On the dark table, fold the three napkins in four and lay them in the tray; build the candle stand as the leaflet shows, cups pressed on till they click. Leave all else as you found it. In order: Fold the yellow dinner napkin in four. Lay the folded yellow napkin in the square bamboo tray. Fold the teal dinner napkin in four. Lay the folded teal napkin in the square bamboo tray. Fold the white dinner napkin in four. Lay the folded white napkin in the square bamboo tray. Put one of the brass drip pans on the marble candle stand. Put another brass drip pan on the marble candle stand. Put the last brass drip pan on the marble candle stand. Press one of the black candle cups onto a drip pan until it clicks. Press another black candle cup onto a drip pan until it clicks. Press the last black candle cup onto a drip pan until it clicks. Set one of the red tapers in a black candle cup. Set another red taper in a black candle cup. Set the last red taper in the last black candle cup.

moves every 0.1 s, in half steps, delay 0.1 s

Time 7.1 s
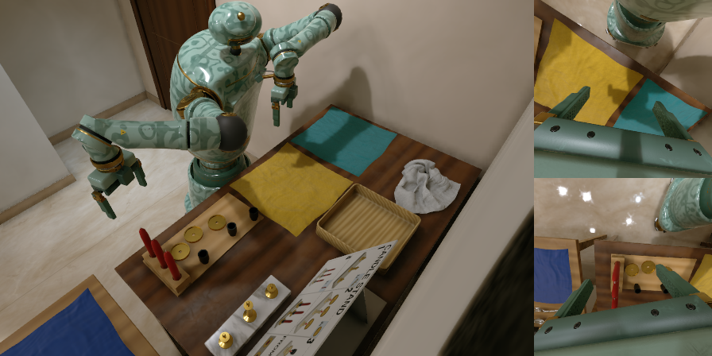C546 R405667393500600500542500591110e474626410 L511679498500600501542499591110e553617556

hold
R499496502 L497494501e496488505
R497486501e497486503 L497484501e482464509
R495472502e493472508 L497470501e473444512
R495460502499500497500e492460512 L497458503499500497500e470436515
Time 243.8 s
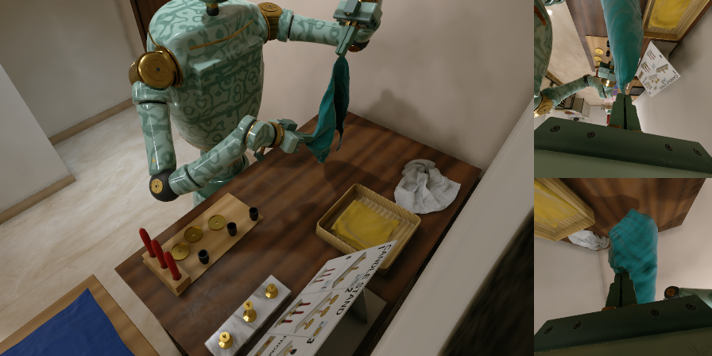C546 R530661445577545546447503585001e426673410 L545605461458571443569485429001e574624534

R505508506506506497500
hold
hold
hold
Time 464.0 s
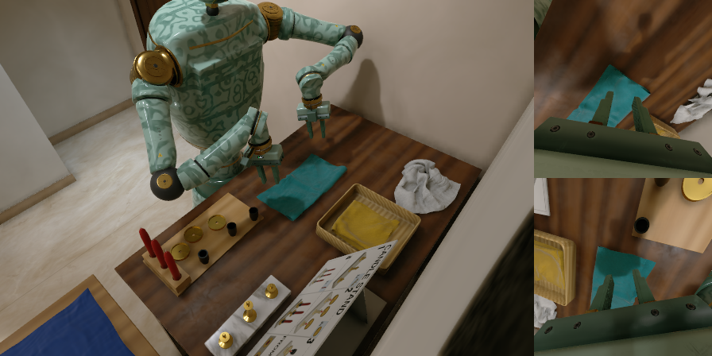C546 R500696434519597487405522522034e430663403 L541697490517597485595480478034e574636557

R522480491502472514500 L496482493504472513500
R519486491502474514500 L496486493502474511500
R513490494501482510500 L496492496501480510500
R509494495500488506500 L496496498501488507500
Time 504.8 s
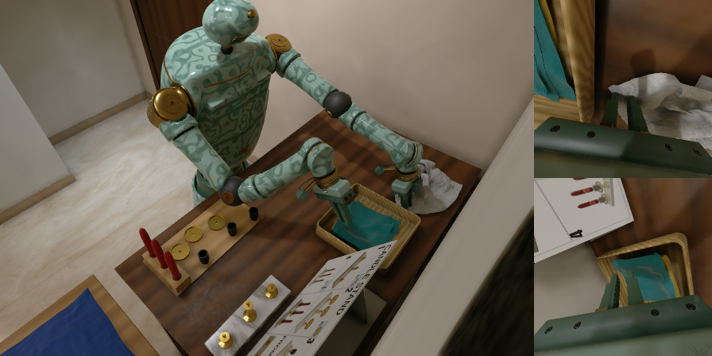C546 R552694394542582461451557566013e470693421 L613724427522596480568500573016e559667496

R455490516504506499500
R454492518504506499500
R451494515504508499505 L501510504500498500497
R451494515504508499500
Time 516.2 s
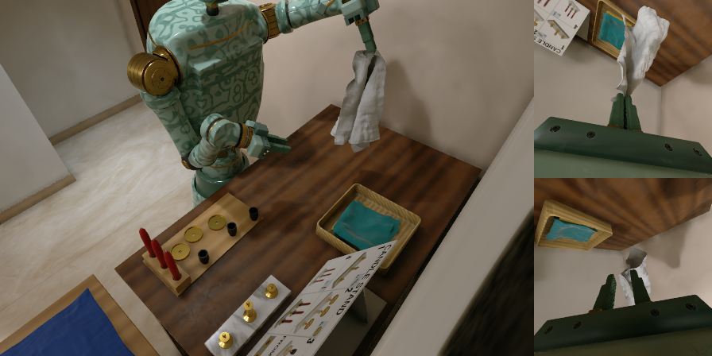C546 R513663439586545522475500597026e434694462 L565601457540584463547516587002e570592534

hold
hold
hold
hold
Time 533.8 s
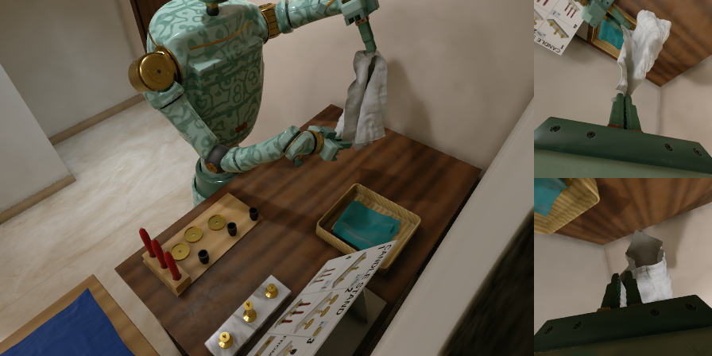C546 R559665445580540544452500588005e458681446 L565601457540584463546516587002e570591534

hold
hold
hold
hold
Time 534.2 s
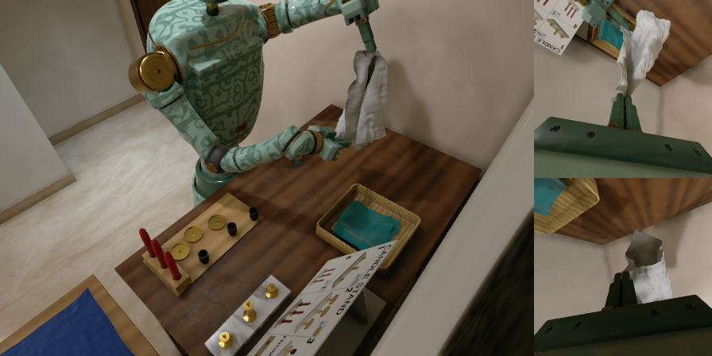C546 R558665445580540544452500588002e458681446 L565601457540584463546516587002e570591534

hold
hold
hold
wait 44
R490494492499500501500 L500502503501504499500
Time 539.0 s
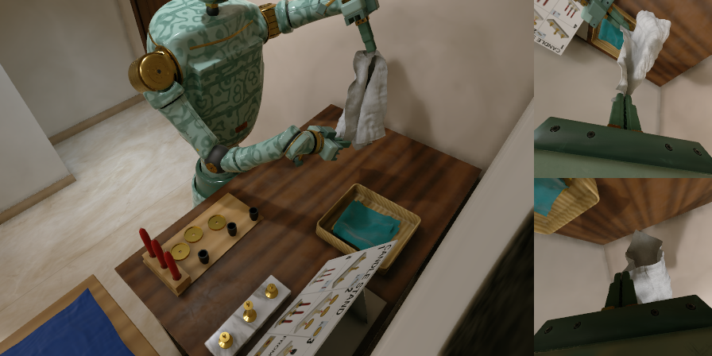C546 R558665445580540544452500588002e458681446 L565601457540584463546516587002e570591534

R481490482497500506500 L501506504503506497500
R467482470495498510500 L501512504504510496500
R454476461492496512500 L501518507507514493500
R450472457491496514500e489480440 L502522509509518492500
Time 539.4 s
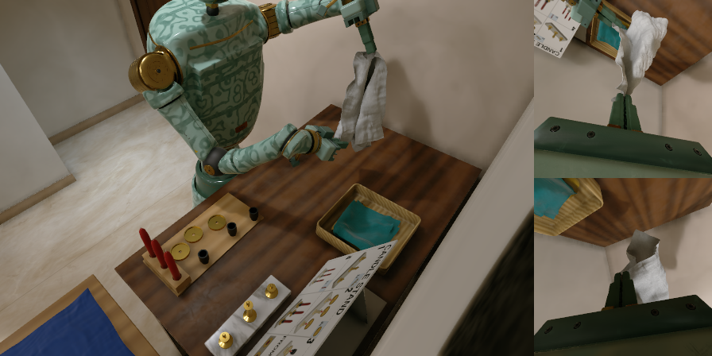C546 R555663441578545543451500587002e456681441 L566603458540584463550513585002e570593535

R450470457491496517500e489474437 L502524509509518492500
R454468461491494517500e487468433 L501526507509518492500
R456468464489494515500e487462433 L500526506509518492500
R460468468485496513500e489462437 L497526503509520492500
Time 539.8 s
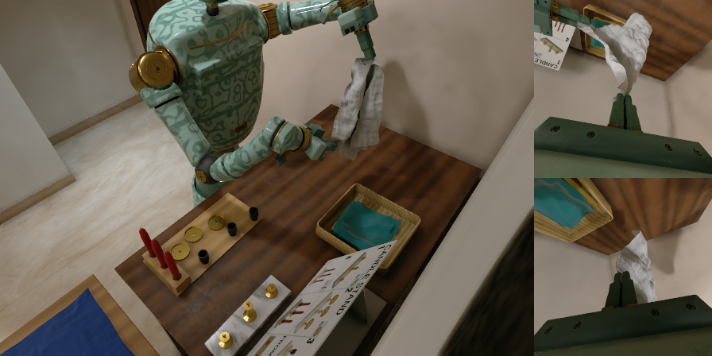C546 R544657432571556542449501586002e454675427 L566608460540584463562504578002e572598536

R464466473481498512500e490460444 L496528504507522493500
R469466474480500510500 L496530501507522493500
R470464473477500507500 L496530501507520493500
R470464473476500509500 L494530500507522493500
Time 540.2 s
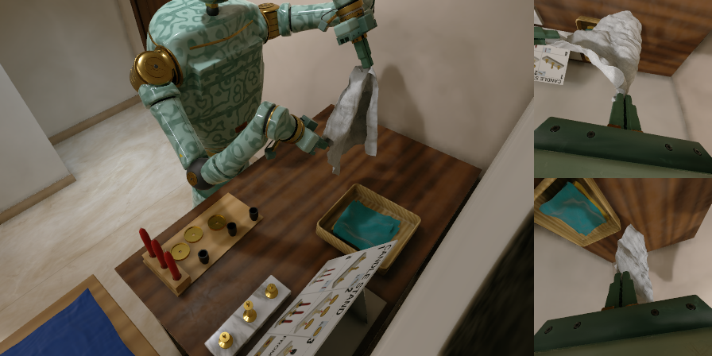C546 R536650425565567535448507585002e451667415 L566615460539584462574496567002e574605536

R470464476476498509500 L493530498506522495500
R474464478474498507500 L493532498507522496500
R475462479474500507500e495450464 L493532498509522495500
R477462481474500507500e497448467 L493532498507524493500
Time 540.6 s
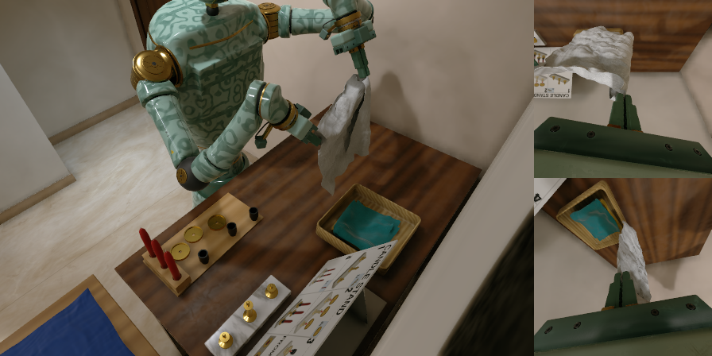C546 R530643420561576521447520582002e449656404 L564621460536584460583490554002e575612536

R480464483476500509500e497444470 L493532498507522493500e501532504
R484464488476500509500 L493534498507522493500e500528503
R486466491477498507500 L492532497506522495500
R490468495478498506500 L490532495500522497500
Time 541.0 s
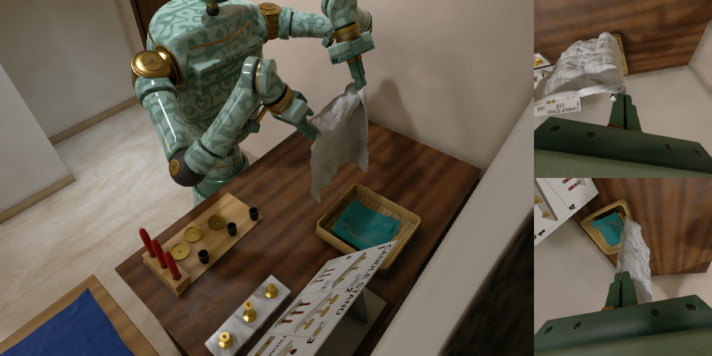C546 R526635416556582505446532578002e448644398 L563629459533585459591483538002e575619536

R494470497483500505500 L492530494496522501500
R497472500487500504500 L490530492490522504500
R499472501489500502500 L489530491487520506500
R499472501489500502500 L488530490487520506500
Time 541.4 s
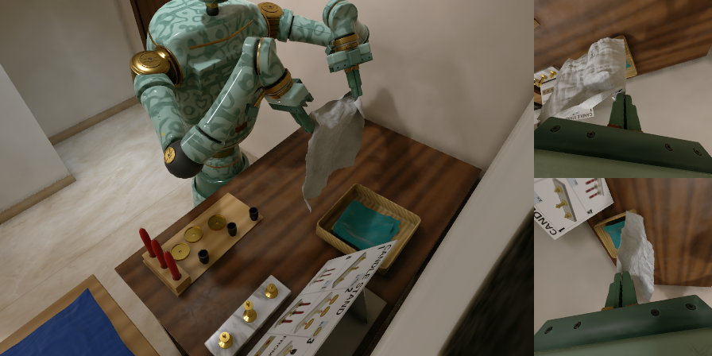C546 R524629415553585494444540572002e449633395 L561636457525583451596484523002e574631537

R499474501490502501500 L488530490487520506500
R500474503491500502500 L485530489485522508500e473576506
R498476504490500504500 L484530488485522508500
R500476503489500502500 L484530488485520508500
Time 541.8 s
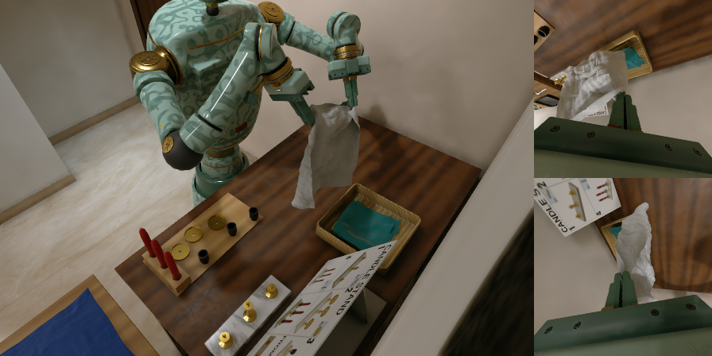C546 R524623415551585488443544569002e450626394 L558642455512579440599491509002e569647539

R500474503490500501500e500460497 L482530486485520508500
R501474504490500501500 L482532486486520505500
R501474504490500501500 L481532485486520505500
R503472506490500504500 L480532483484520506500
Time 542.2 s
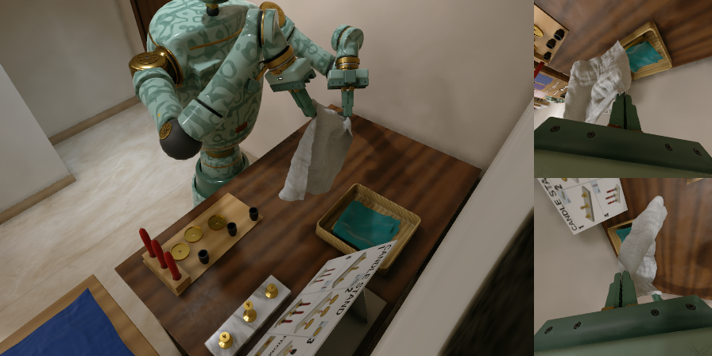C546 R524618415550584480443549566002e450617394 L555649452498572431600497494002e562661540

R503470506490500504500e503448506 L477534481484520506500
R505468509490500504500e501446507 L471536475484518506500e444556492
R507468510488500505500 L465536467481516506500
R509466513488500505500 L458538460480516505500
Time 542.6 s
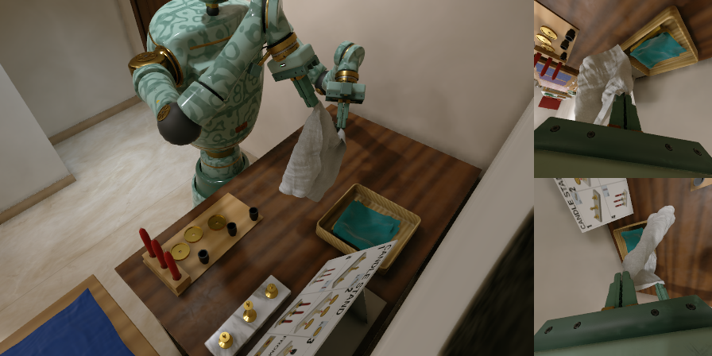C546 R526612417547584474441552562002e451607395 L550656447484562424598501480002e552673540

R511466515490500504500e508446517 L458536460483514502500
R508474512491498502500 L466528469487510501500
R504480507493498501500 L478520479493506501500
R503486503 L489512491
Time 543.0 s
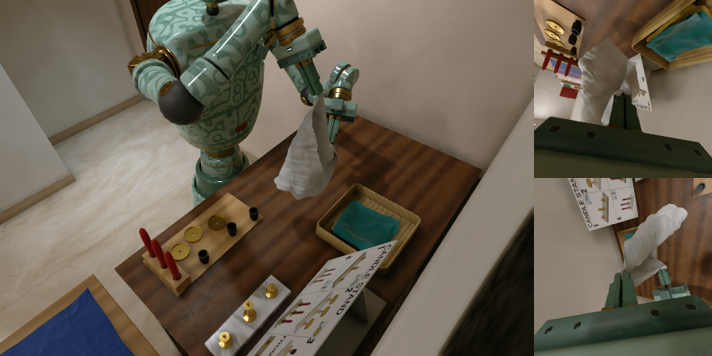C546 R528607419544584468439554558002e454597399 L542662439474551418595500470002e540681537

hold
L499504501501502499500
hold
L501502501501500499500
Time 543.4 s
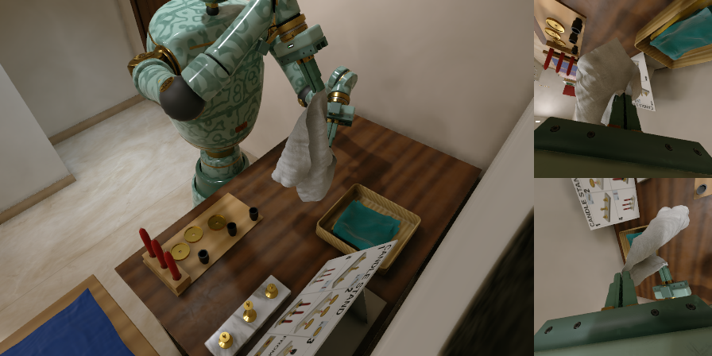C546 R528605420544583467439555557002e455596400 L540663438472549417595500469002e538682536

hold
hold
hold
hold
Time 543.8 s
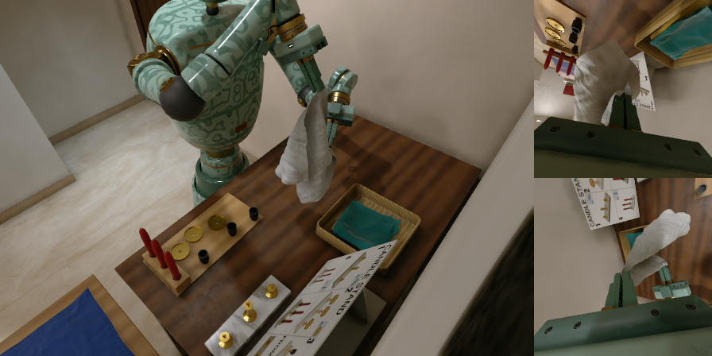C546 R528605420544583467439555557002e455596400 L540663438472549417595500469002e538682536

L500504503
hold
hold
hold
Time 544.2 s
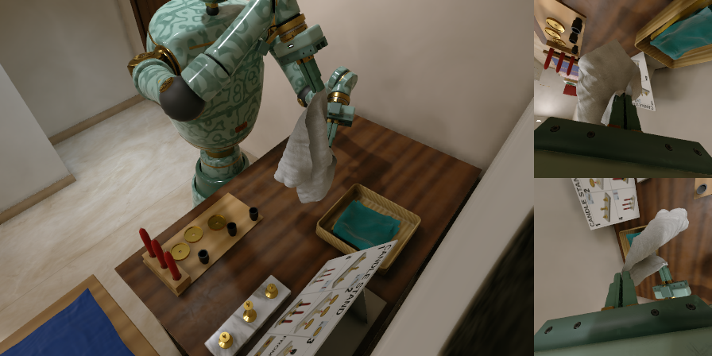C546 R528605420544583467439555557002e455596400 L540663438472549417595500469002e538683536

hold
L500502503501500499512
hold
hold
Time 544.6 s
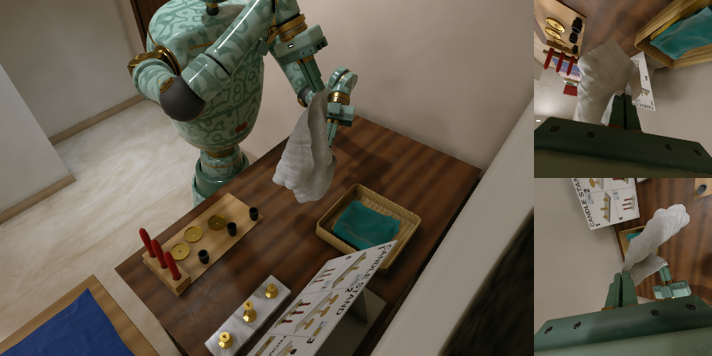C546 R528605420544583467439555557002e455596400 L540663438473549417595500469004e538683536

hold
L500498500501500499512
L501496504
L502494511
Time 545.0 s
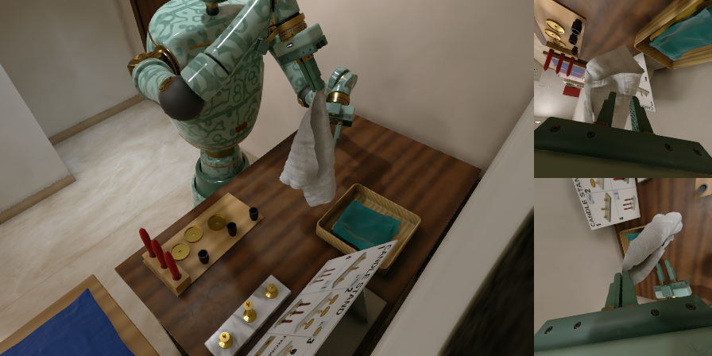C546 R528605420544583466439555557002e454596400 L540664438473550417595500469026e538682536

L502492514499502501500
L504492516497502503500
L506490524494504503500e499506517
L508488533491504502504
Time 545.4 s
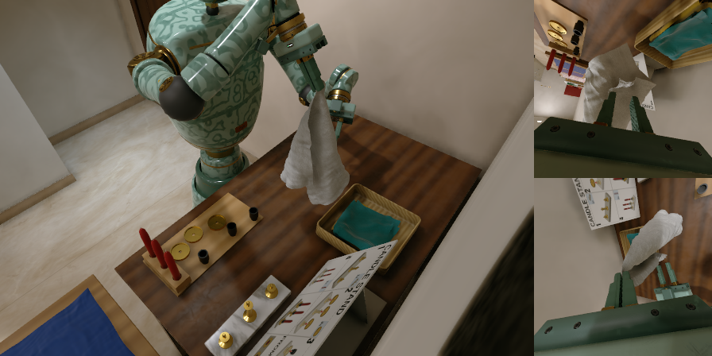C546 R528605420544583467439555557002e454596399 L541662440472549417595500468026e539682539

L511486536490504504500
L510486534491506502500
L507492526494504503500
L504494516496502501500
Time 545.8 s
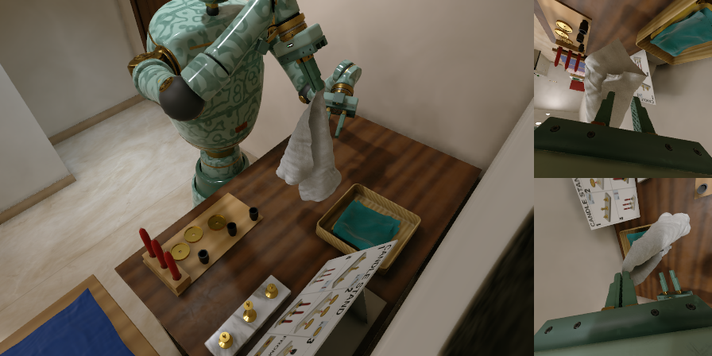C546 R528605420544583467439555557002e454596399 L543660448468543415594500465030e539683545

hold
L500498503
hold
hold
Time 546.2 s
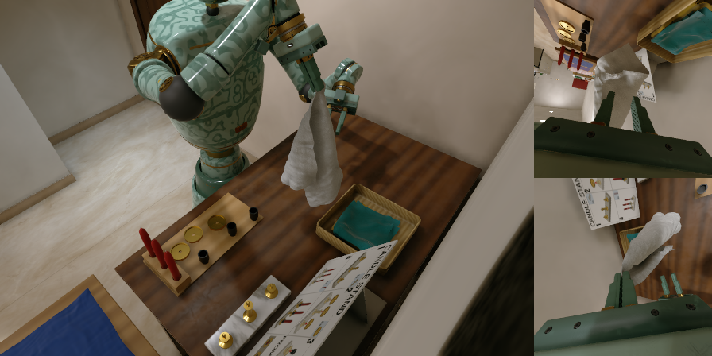C546 R528605420544583467439555557002e454596399 L544659450467541415593500464030e540684547

hold
hold
hold
hold
